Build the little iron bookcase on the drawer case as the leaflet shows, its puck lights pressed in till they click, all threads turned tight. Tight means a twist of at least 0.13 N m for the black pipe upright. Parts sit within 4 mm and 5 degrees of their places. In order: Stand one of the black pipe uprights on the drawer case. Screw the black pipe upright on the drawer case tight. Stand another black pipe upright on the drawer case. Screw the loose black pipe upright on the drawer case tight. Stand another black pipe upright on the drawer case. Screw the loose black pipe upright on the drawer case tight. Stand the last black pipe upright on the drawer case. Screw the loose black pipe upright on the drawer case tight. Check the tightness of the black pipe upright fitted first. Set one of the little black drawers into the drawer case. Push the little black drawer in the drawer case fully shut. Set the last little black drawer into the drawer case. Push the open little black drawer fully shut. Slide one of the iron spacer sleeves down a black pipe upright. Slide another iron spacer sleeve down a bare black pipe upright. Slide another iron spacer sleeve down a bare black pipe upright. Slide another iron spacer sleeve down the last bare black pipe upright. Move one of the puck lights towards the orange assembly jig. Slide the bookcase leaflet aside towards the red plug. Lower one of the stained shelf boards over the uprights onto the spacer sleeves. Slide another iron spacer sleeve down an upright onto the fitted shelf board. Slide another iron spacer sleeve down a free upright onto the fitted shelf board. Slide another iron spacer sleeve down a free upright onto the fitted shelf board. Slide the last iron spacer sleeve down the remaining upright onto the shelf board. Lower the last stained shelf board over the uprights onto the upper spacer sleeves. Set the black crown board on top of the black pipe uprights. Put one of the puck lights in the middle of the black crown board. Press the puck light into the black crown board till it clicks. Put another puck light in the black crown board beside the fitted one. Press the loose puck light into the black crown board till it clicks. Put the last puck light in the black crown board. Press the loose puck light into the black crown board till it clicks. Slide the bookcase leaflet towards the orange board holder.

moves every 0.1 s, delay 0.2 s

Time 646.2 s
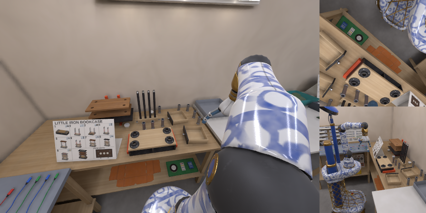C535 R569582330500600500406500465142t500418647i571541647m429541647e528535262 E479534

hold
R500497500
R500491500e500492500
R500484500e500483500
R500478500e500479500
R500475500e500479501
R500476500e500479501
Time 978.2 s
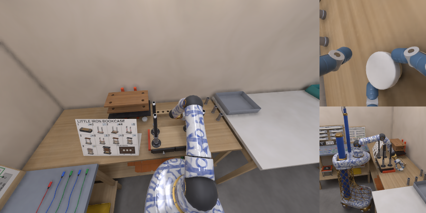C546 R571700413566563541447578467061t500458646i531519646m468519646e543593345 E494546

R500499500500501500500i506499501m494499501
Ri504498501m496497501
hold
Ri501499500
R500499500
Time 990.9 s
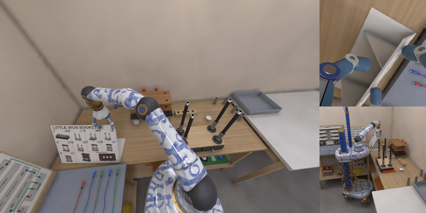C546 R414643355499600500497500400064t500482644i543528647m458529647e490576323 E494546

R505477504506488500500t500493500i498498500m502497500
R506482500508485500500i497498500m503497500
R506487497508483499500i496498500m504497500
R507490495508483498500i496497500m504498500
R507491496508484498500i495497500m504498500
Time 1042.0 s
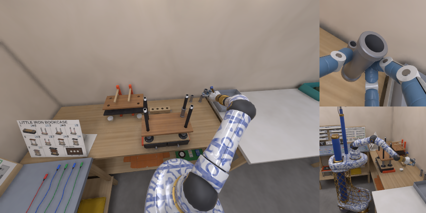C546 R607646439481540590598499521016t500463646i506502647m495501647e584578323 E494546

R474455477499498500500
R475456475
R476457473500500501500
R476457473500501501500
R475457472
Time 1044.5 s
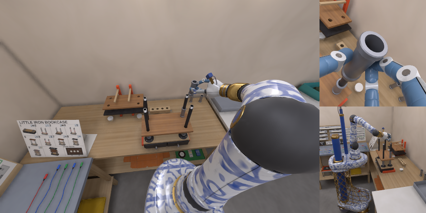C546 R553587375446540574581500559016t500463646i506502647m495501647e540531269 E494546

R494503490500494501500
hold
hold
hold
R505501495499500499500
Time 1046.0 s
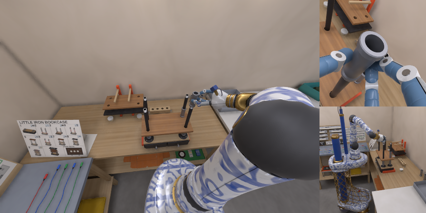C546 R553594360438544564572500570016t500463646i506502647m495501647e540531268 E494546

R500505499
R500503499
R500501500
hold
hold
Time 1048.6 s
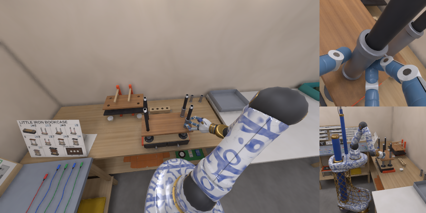C546 R553648360437544564572500570022t500457646i507503647m494502647e571546296 E494546

Rt500496500
R500500500501500500500
Rt500502500
R500500500500500500500t500501500
hold
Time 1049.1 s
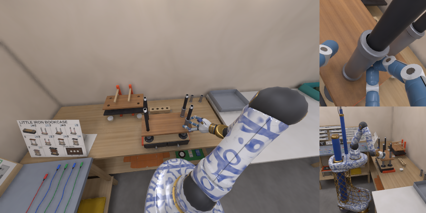C546 R553648360437544564572500570034t500443647i508504647m493504647e572546296 E494546

hold
R505497497
R511494494
R521492492500501500500i499500500
R530493495501502500500
R536503510501504501500
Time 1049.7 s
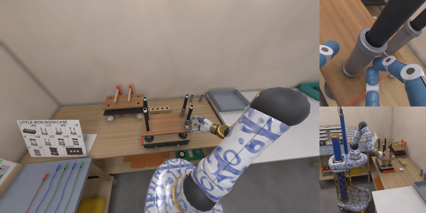C546 R555647359438544564572500570033t500444647i508504647m493504647e572545295 E494546

R538514525501505501500
R537519534501506501500
R536519535501507501500
R536520536502508501500
R535521537502508501500
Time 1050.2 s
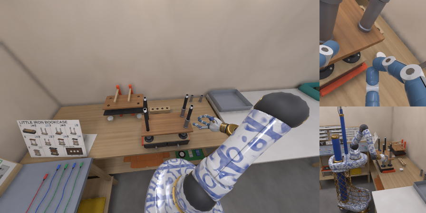C546 R574650366441543569576500565033t500444647i507504647m492504647e580552298 E494546

R530522539501507500500
R524522543501507500500
R517522546502508500500e511531518
R511523548502508500500e508532519
R506523548502509501500
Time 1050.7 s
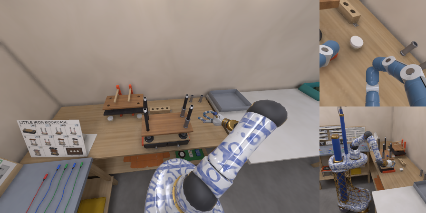C546 R592661387449540576583500556033t500444647i507504647m492504647e590569309 E494546

R503523547502511501500
R501523544503512500500
R501523542503514500500
R501523541503516501500
R500523539504516501500
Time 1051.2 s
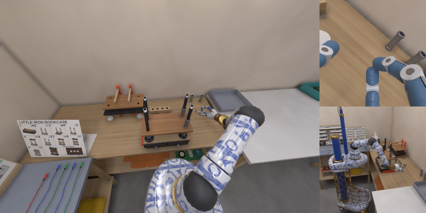C546 R596674413461536585591500542033t500444647i507504647m492504647e592586320 E494546

R500524538504517501500
R500523536504516500500
R499518529503514500500
R499513520502510500500
R499507510
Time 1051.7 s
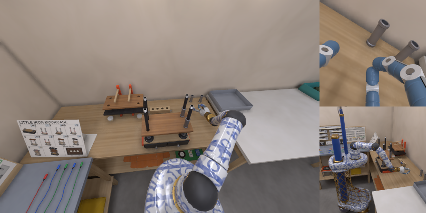C546 R597686435485529594599500516033t500444647i507504647m492504647e589603329 E494546

R499502503500502500500
hold
R500500500500501500500
hold
hold
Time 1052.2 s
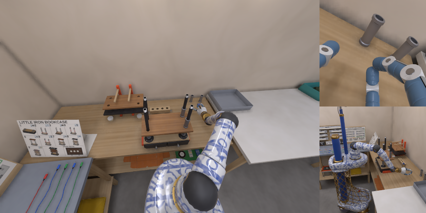C546 R597689440493527596600500507033t500444647i507504647m492504647e587609331 E494546

B501499500
B505492500
B512480500
R501501501 B520468500
B526459499
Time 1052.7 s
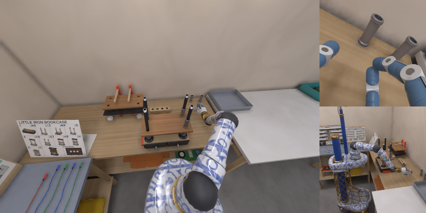C546 R598689440494527596600500507033t500444647i507504647m492504647e587609332 E494546

B527456499
B527456500
B523462500
B517472500
B509486500
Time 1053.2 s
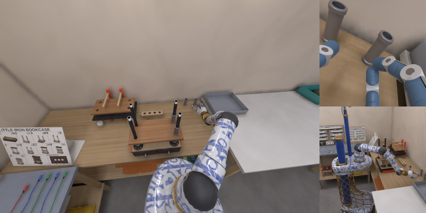C546 R597689440494527596600500507033t500444647i507504647m492504647e586609331 E494546

hold
hold
hold
hold
hold
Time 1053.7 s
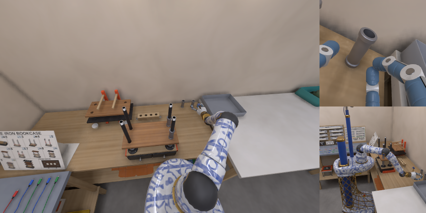C546 R597689440494527596600500507033t500444647i507504647m492504647e587608332 E494546

R500501505
R500504511
R500508518
R500510523
R498511524500500500500
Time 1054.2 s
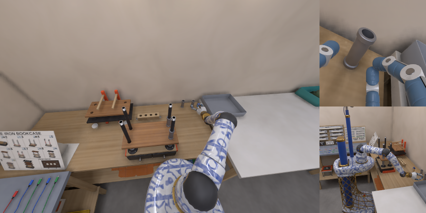C546 R597690442493528596600500507033t500444647i507504647m492504647e586611332 E494546

R496509521
R496505514
R496502508500500500500
hold
R499500501
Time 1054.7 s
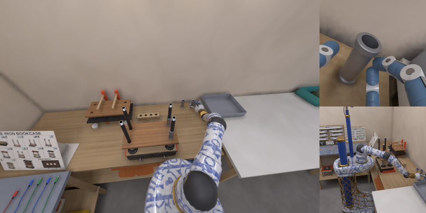C546 R596695453493527596600500507033t500444647i507504647m492504647e580624336 E494546

hold
hold
Rt500503500i497498500m503499500
Rt500506500i496498500m504498500
hold
Rt500505500
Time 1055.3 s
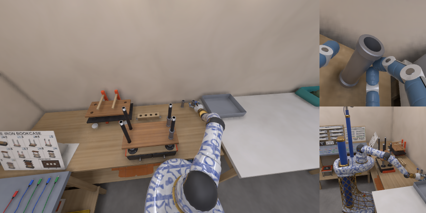C546 R595695454493528596600500507032t500444647i507504647m493504647e579625336 E494546

Rt500505500
Rt500505500
Rt500505500
Rt500505500
Rt500505500
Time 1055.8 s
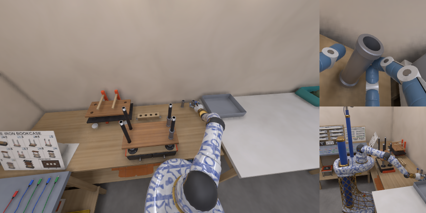C546 R595695454493528596600500507025t500453647i507503648m493503648e579625336 E494546

Rt500505500
Rt500505500
Rt500505500
Rt500506499
Rt500503499i493496496m507497496
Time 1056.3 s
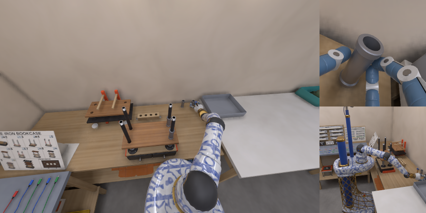C546 R595695454493528596600500507020t500460647i507503648m493503648e579625336 E494546

Rt500508497i486492491m514493491
Rt500514496i480488486m521489486
Rt500516495i478488484m522488484
R500498500
R500492500
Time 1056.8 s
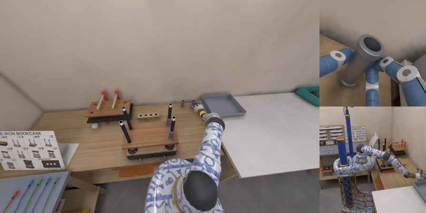C546 R595695454493528596600500507016t500463646i505502647m495502647e579625336 E494546

R500484499
R497473498
R492464497500498500500t500515496
R481460493500496500500
R471461488500494500500
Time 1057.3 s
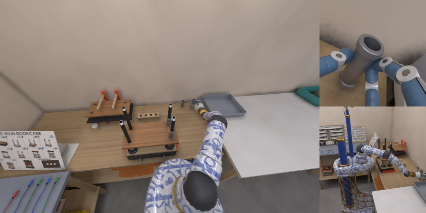C546 R595689454493528596600500507015t500464646i505502647m495501647e580618336 E494546

R465461486500493500500
R462461486500492500500
R461462486500492500500
R461462486500492501500
R461462486500492501500
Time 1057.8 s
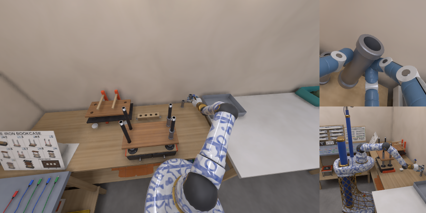C546 R579668448484528595599499517015t500464646i505502647m495501647e580592333 E494546

R460462487499492500500
R459465488499492500500
R457466488500492500500e483470489
R457467489500493500500
R455467490500493500500
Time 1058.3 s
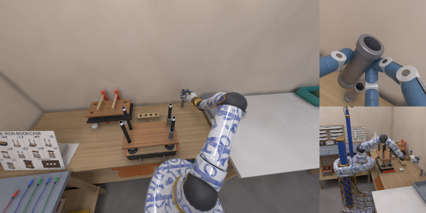C546 R558648440471528592595500530015t500464646i505502647m495501647e574572326 E494546

R454470491500494501500
R454472492500494501500
R452472493500494500500
R452473494500495500500
R451475495500495500500
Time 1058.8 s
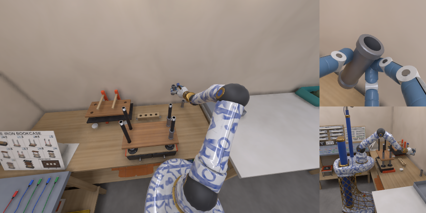C546 R533632435461528588591500541015t500464646i505502647m495501647e563559321 E494546

R452477495500495500500
R450477494500495500500
R451477494500495500500
R452477492500495500500e479491494
R453479490500495501500e479491493
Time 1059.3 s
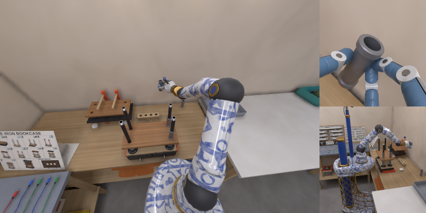C546 R506619432453528584587500549015t500464646i505502647m495501647e553552317 E494546

R453480487500495501500
R454481485500495500500
R457481484500495500500
R461483484500495500500
R476490489500496500500
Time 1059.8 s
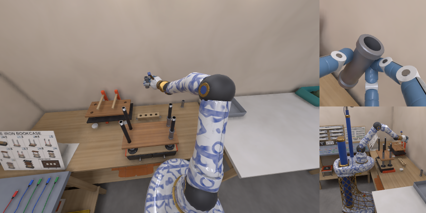C546 R480607426446528579582500557015t500464646i505502647m495501647e542547313 E494546

R492496496
hold
hold
R483493491500498500500
R467486482500496500500
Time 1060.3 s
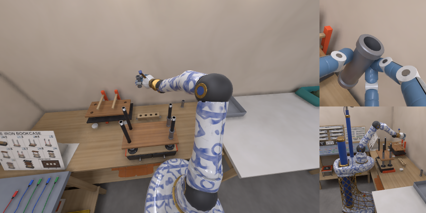C546 R468603421442528576579500561015t500464646i505502647m495501647e539545311 E494546

R460484476500495500500
R462486476500494500500
R465486476500494500500
R466487475500495500500
R465487473500495500500
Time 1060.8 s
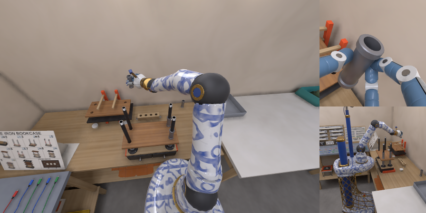C546 R453597412436529572575500567015t500464646i505502647m495501647e534543308 E494546

R466487473499494500500
R466487473499494500500
R468488475500495501500
R474491479500495501500
R483493486500496500500
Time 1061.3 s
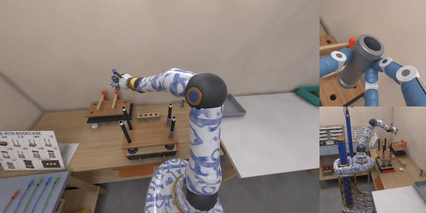C546 R434590398430529565568500574015t500464646i505502647m495501647e529540302 E494546

R492496493
hold
hold
hold
hold
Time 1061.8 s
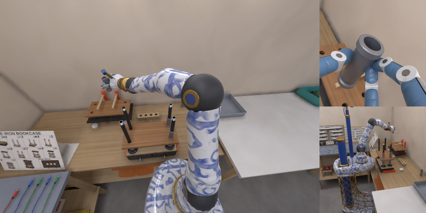C546 R425587391426529561564500577015t500464646i505502647m495501647e527540301 E494546

hold
B498498500
B490493500
B479487500
B469481500
B462476500
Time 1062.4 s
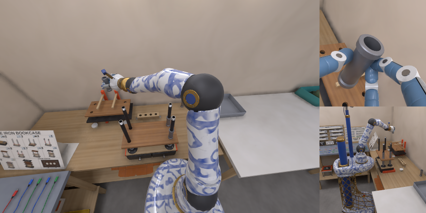C546 R426588391426529561564500577015t500464646i505502647m495501647e527540300 E494546

B459474500
B459474500
B461476500
B467480500
B476485500
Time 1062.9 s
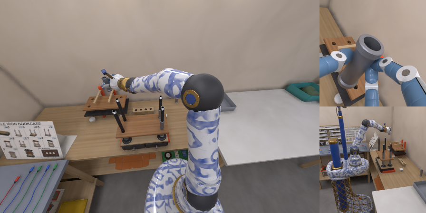C546 R426587391426529561564500577015t500464646i505502647m495501647e527540301 E494546

B487491500
hold
hold
hold
hold
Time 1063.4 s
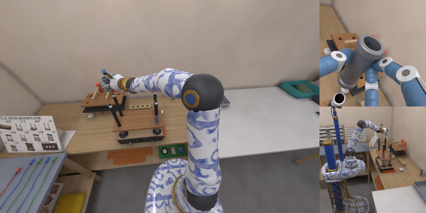C546 R426587391426529561564500577015t500464646i505502647m495501647e526540301 E494546

hold
hold
hold
hold
R508502494501500501500
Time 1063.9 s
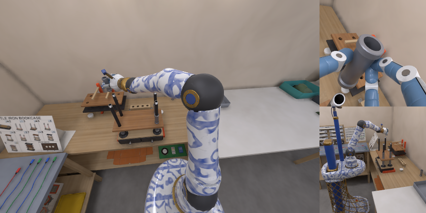C546 R426588391426529561564500577015t500464646i505502647m495501647e527540301 E494546

R515505488502500502500
R515506488502500502500
R510507492501500502500
R505506497
R502504499
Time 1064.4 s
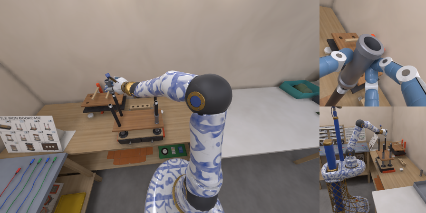C546 R431590387426526562564500577015t500464646i505502647m495501647e528538297 E494546

R500504499
R500505500
R500506500
R500505500
R500503500
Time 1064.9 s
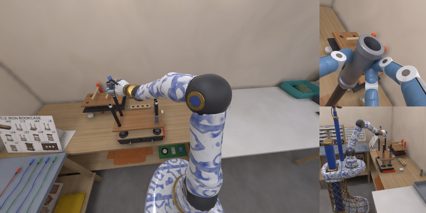C546 R431593387425525562564500577015t500464646i505502647m495501647e528538297 E494546

hold
hold
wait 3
R501499499
hold
R500499499
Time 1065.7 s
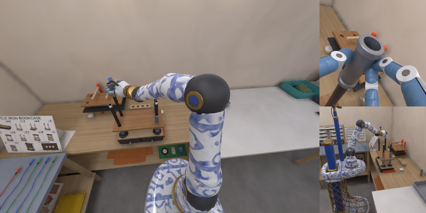C546 R431594387425525562564500577015t500464646i505502647m495501647e528538298 E494546

hold
hold
R501514500
R501530500
R500540500
R500545499
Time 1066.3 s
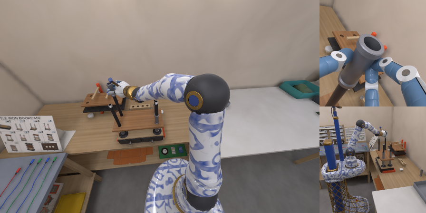C546 R431596387425525562564500577015t500464646i505502647m495501647e527539299 E494546

R500548499
R500548500
R501548499
R501547499e486524525
R500544499
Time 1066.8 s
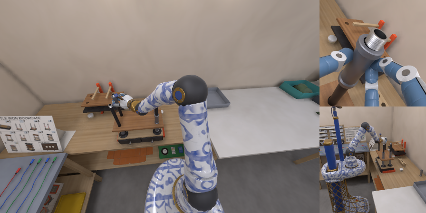C546 R431621387425525561564500577015t500464646i505502647m495501647e522547312 E494546

R500540499
R500529499
R500517499
R501508499
hold
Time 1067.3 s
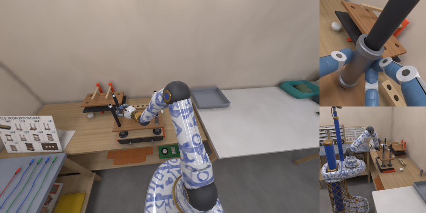C546 R431643386425525562564500577015t500464646i505502647m495501647e516560324 E494546

hold
hold
R500501500500500499500t500485501i502503500m498503500
hold
R500501499t500485501
Rt500486499i500500499
